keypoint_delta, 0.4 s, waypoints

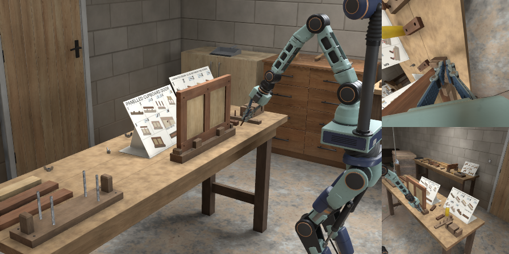R 300 799 2559, -44 87 24, 73 50 -47, 6. Base. Camera 905, 0 32 95, 100 0 0

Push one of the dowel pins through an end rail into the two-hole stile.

R456533347457447530441451541 B500500500
